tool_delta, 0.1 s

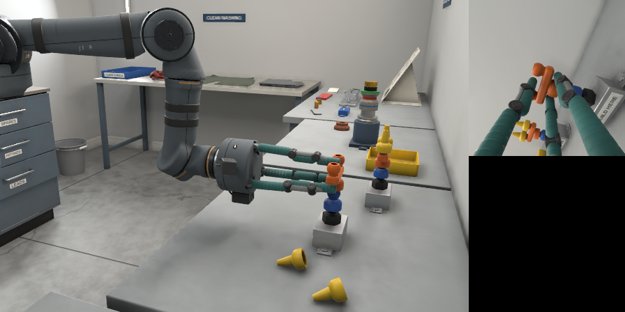R 169 248 682, 93 -1 -36, -31 51 -80, 37. Camera 369, 0 30 95, 100 -1 0

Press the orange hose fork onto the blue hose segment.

R490506500499500500464
